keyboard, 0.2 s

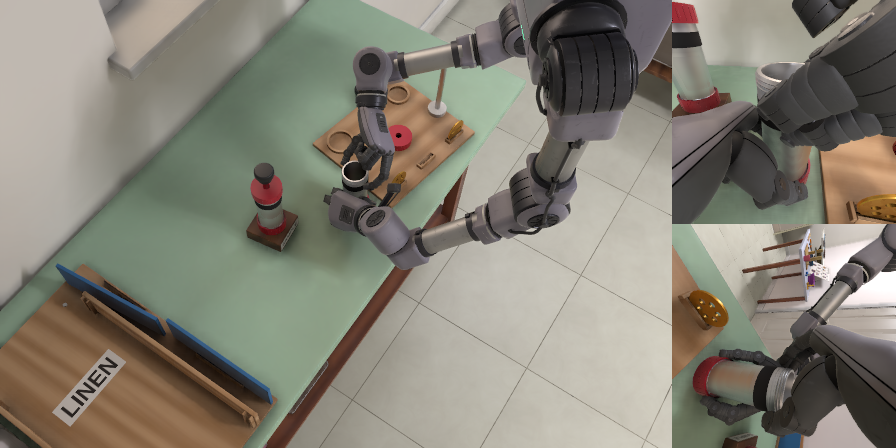R 40 1292 882, -54 71 -46, 65 -1 -76, 64, tips 15 7 124, 24 87 125, 5 85 125, -11 41 63, -27 38 56. L 35 1398 879, 21 79 58, 94 0 -33, 53, tips 18 -11 125, 23 -78 125, 5 -80 124, -12 -43 56, -28 -40 51. Base. Camera 1419, 0 86 50, 100 1 0

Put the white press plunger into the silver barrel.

R> d21 r14 w16 k2 q1 j1 x6 thumb 0 4 0 index 0 -2 0 middle 0 -2 0 ring 0 0 1 little 0 0 1 L> x14 thumb -1 1 -1
